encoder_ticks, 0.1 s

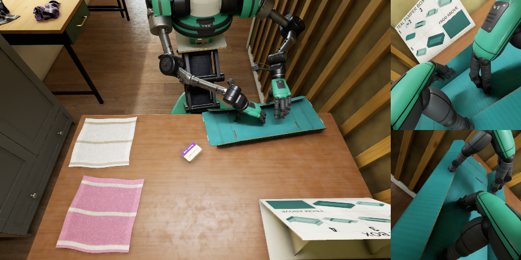R joints 63 -2 -50 59 66 -70 -46, 542 132 14, 2 4 -100, 6 100 4, 96, tips 15 -13 123, 21 106 124, 4 106 125, -13 107 122, -28 104 102. L joints 30 61 -32 121 29 -58 47, 535 240 59, 25 -3 -97, -97 6 -25, 96, tips 15 10 124, 21 -106 124, 4 -106 125, -12 -107 122, -28 -104 102. Torso joints 228. Base. Camera 1051 -212 774, -54 9 -84, 17 99 0
2764,2029,1477,2722,2794,1246,1521,96,15,-13,123,21,106,124,4,106,125,-13,107,122,-28,104,102,2392,2745,1678,3423,2374,1391,2587,96,15,10,124,21,-106,124,4,-106,125,-12,-107,122,-28,-104,102,228,0,0,2048

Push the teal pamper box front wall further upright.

2747,2026,1478,2694,2803,1263,1490,89,19,2,126,21,106,124,6,102,127,-13,107,122,-28,104,102,2357,2784,1705,3465,2363,1407,2622,85,16,-6,127,21,-106,124,4,-107,125,-12,-107,122,-28,-104,102,227,0,0,2048
